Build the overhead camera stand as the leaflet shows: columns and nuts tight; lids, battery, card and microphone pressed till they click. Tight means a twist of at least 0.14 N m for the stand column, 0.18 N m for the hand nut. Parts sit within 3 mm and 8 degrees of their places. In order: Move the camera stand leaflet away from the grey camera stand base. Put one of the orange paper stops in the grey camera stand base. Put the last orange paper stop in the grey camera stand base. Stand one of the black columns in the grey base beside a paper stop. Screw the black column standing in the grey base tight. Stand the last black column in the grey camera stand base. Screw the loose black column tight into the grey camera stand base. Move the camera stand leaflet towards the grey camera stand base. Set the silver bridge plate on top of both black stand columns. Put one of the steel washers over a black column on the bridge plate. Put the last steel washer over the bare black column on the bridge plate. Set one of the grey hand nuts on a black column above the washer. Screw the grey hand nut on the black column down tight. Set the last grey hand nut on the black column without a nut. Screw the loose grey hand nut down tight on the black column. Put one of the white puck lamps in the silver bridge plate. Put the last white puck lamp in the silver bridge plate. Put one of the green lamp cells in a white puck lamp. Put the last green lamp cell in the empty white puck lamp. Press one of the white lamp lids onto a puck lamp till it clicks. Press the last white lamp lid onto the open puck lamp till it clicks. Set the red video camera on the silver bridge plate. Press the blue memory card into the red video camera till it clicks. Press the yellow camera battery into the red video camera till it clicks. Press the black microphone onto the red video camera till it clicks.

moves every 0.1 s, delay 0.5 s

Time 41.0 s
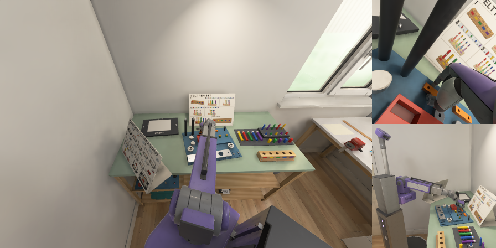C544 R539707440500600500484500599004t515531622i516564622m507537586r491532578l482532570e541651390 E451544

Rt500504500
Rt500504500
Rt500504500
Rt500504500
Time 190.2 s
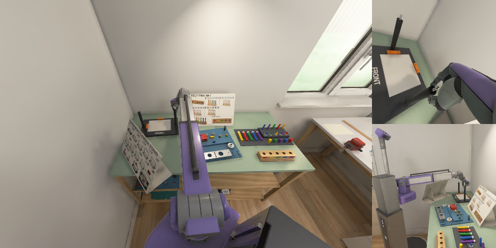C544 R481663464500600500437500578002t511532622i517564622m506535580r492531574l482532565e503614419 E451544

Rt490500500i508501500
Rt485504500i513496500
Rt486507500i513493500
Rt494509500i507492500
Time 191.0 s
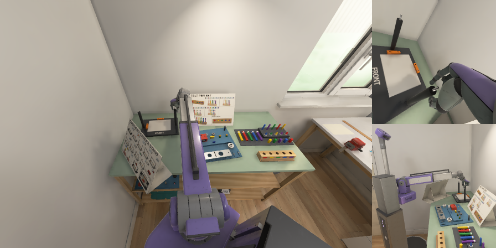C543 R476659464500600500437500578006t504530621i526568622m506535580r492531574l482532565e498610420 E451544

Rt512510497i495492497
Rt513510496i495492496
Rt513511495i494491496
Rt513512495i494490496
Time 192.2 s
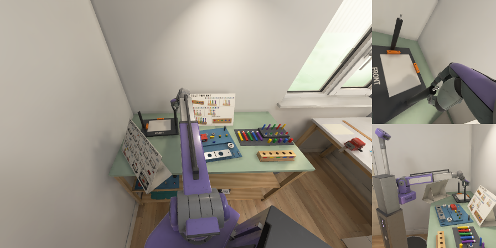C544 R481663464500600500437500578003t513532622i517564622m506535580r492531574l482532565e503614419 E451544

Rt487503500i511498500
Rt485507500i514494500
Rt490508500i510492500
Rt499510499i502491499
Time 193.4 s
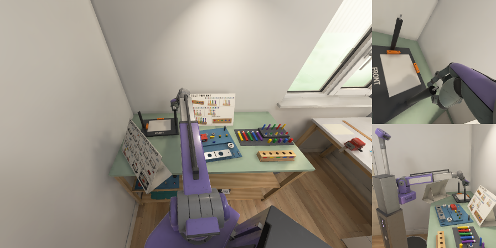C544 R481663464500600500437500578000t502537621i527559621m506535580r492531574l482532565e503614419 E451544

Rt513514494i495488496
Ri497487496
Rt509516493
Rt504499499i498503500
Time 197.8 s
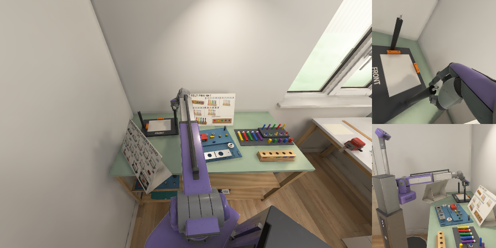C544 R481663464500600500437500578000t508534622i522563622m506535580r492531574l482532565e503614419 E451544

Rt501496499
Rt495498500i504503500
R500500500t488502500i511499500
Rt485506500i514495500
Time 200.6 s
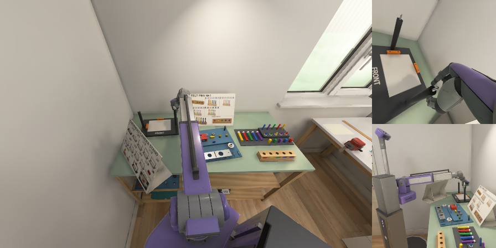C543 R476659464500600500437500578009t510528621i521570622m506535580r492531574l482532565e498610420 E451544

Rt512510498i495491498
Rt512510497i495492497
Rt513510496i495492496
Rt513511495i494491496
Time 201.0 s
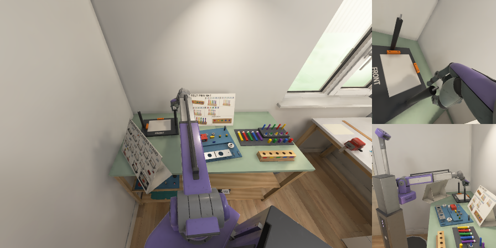C543 R476659464500600500437500578000t501537621i529559621m506536580r492531574l482532565e498610420 E451544

Rt513512495i494490496
Rt513513494i495489496
Rt512514494i496488496
Rt511515494
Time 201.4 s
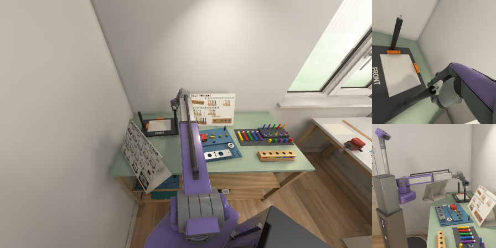C544 R481663464500600500437500578000t504536622i526560622m506536580r492531574l482532565e503614419 E451544

hold
Rt503498499i498504500
Rt502496499i498507500
Rt500496499i499506500
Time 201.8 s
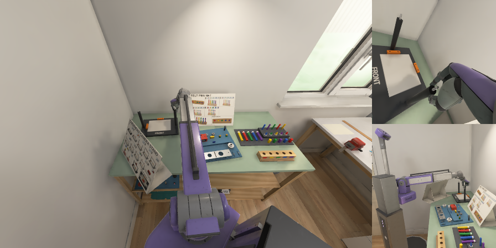C544 R481663464500600500437500578002t510533622i519564622m506535580r492531574l482532565e503614419 E451544

Rt494499500i506503500
Rt487503500i512498500
Rt485507500i514494500
Rt490508500i509492500
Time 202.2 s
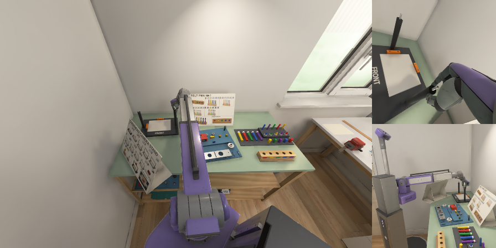C544 R481663464500600500437500578005t515531622i516566622m506535580r492531574l482532565e503614419 E451544

Rt499509499i501490499
Rt507512499i495487498
Rt511514497i493486496
Rt512510499i495491498
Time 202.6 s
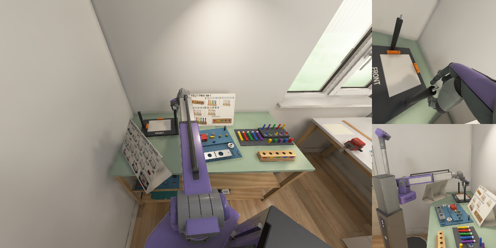C543 R476659464500600500437500578007t506530621i525569622m506535580r492531574l482532565e498610420 E451544

Rt512510497i495492497
Rt512510497
Rt513511496i495491496
Rt513511495i494490496
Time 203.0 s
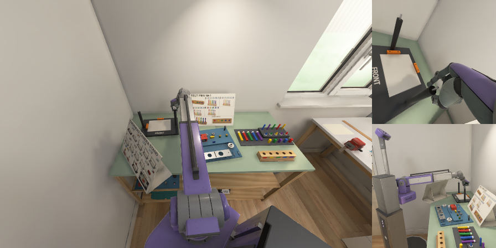C544 R481663464500600500437500578000t502537621i528558622m506536580r492531574l482532565e503614419 E451544

Rt513512494i494489496
Rt513513494i495488496
Ri497487496
Rt510516494
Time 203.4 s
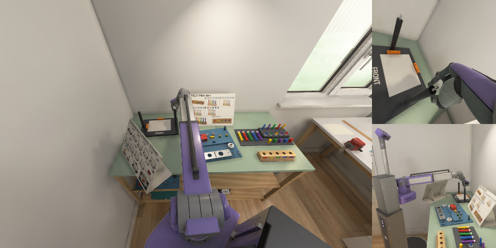C544 R481663464500600500437500578000t504536622i526561622m506535580r492531574l482532565e503614419 E451544

Rt504500499i498503500
Rt503497499i498506500
Rt502496499i499506500
Rt497498500i503504500
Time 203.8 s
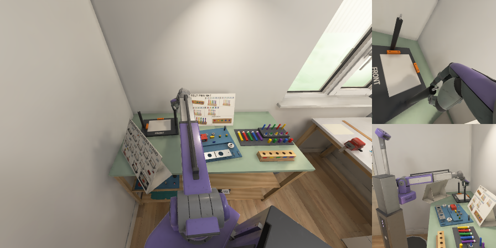C544 R481663464500600500437500578002t511532622i518564622m506535580r492531574l482532565e503614419 E451544

Rt490501500i510500500
Rt485505500i514495500
Rt486507500i512493500
Rt495509500i505492500
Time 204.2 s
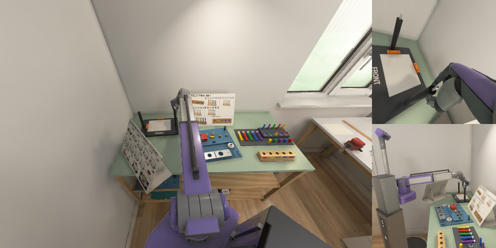C544 R481663464500600500437500578007t516530621i515568622m506535580r492531574l482532565e503614419 E451544

Rt505512499i497489498
Rt511514497i493486496
Rt513510498i494490497
hold
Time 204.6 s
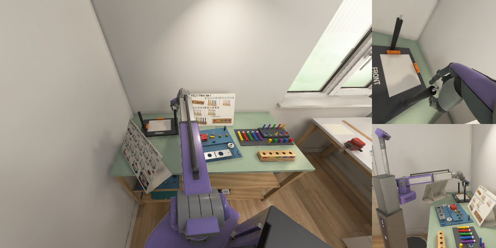C543 R476659464500600500437500578005t504531621i528567622m506535580r492531574l482532565e498610420 E451544

Rt512510497i495491497
Rt512510496i495491496
Rt512511495i494490496
Rt513512495i494489496
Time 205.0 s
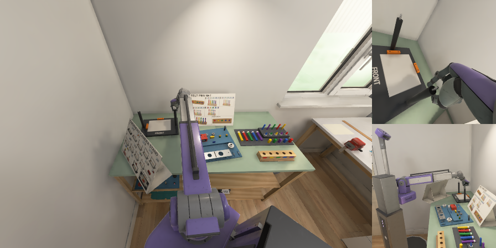C544 R481663464500600500437500578000t502538621i528559621m506536580r492531574l482532565e503614419 E451544

Rt512513494i494489496
Rt512515494
Ri498487497
Rt504500499i498502500
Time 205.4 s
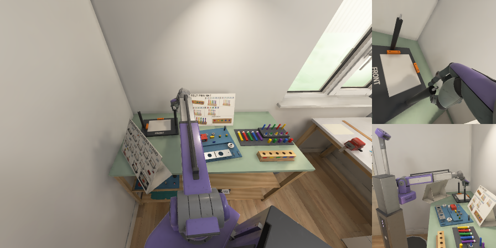C544 R481663464500600500437500578000t506535622i525561622m506535580r492531574l482532565e503614419 E451544

Rt503498499i499504500
Rt502496499i499506500
Rt499497500i501504500
Rt492499500i507502500
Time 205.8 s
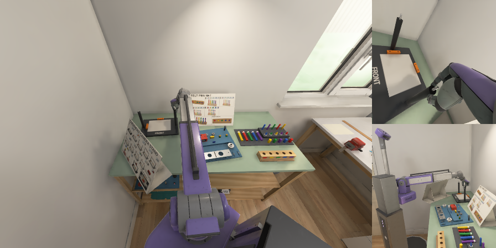C544 R481663464500600500437500578003t513532622i517564622m506535580r492531574l482532565e503614419 E451544

Rt486504500i513497500
Rt485507500i513493500
Rt492509500i508492500
Rt501510499i500490499
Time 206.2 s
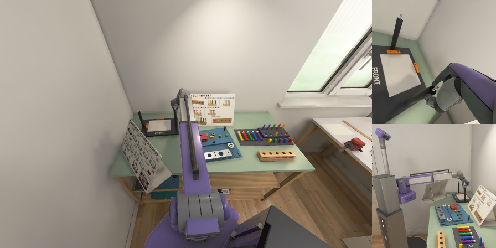C544 R481663464500600500437500578008t516529621i515569622m506535580r492531574l482532565e503614419 E451544

Rt508513498i494487497
Rt511514497i493486496
Rt512510498i495491497
Ri495492497
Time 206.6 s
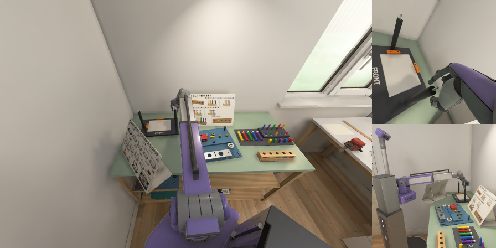C543 R476659464500600500437500578003t501533621i529565622m506535580r492531574l482532565e498610420 E451544

Rt512510497i494492497
Rt513511495i494491496
Rt513512495i494490496
Rt513513494i495489496
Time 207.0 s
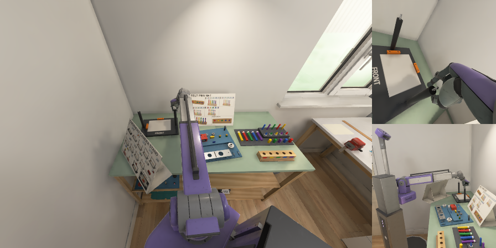C543 R476659464500600500437500578000t503537622i528558622m506536580r492531574l482532565e498610420 E451544

Rt512514494i496488496
Rt511515493
hold
Rt503499499i498503500
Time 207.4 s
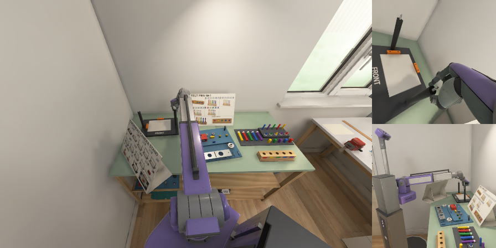C544 R481663464500600500437500578000t506535622i523562622m506535580r492531574l482532565e503614419 E451544

Rt502496500i498506501
Rt501496500i499506500
Rt495498500i504503500
Rt488502500i511499500
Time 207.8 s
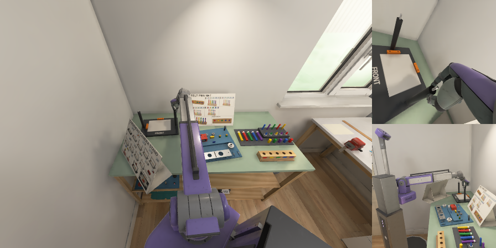C544 R481663464500600500437500578003t514532622i517564622m506535580r492531574l482532565e503614419 E451544

Rt485506500i514495500
Rt489508500i511493500
Rt497509499i503491499
Rt506512498i496488498
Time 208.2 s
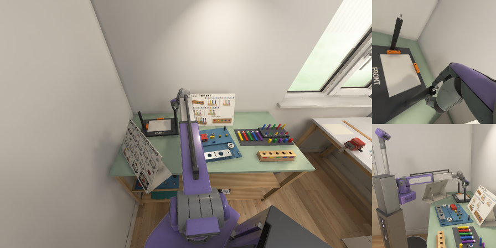C544 R481663464500600500437500578009t516528621i515570622m506535580r492531574l482532565e503614419 E451544

Rt511514497i493486496
Rt512510498i495491497
Ri495492497
R500500499t512510497
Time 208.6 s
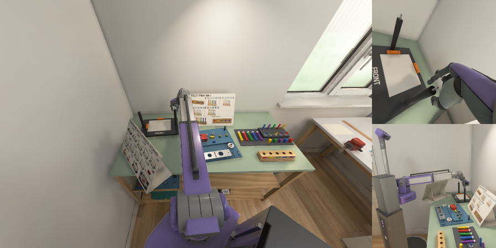C543 R476659464500600500437500578000t500534622i530564622m506535580r492531574l482532565e498610420 E451544

Rt512510496i494491496
Rt513511495i494490496
Rt513512495i494489496
Rt514513494i495489496
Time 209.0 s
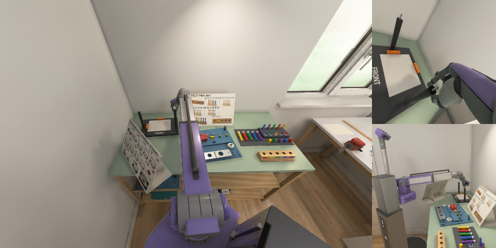C544 R481663464500600500437500578000t503537622i527559622m506535580r492531574l482532565e503614419 E451544

hold
R501499500t514515495i498488497
Rt510513495i499489497
Rt509506498i499496499
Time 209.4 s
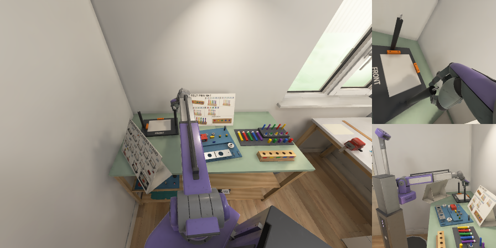C544 R481663464500600500437500578000t505535621i522562622m506535580r492531574l482532565e503615419 E451544

Rt508497500i499505500
Rt508495500i499507500
hold
Rt501498500
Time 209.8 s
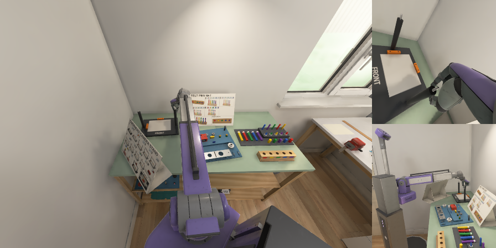C543 R476659465500600500437500578001t509533621i517564622m506535580r492531574l482532565e498611420 E451544

Rt499499500
hold
Rt500499500i500499500m500500501
Rt500498501i500498501m500501503r499500503l500500503
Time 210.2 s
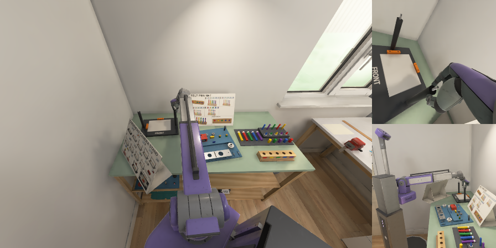C544 R481663464500600500437500578008t516529621i516569622m506535580r492531574l482532565e503615420 E451544

Rt499498501i500496501r499501504l500500505
Rm500501503l500500505
R500498499t499497500i499503500m500501502
R500490499t500497500i500505500m500500503
R500480499i500504500m500500503
R500474500
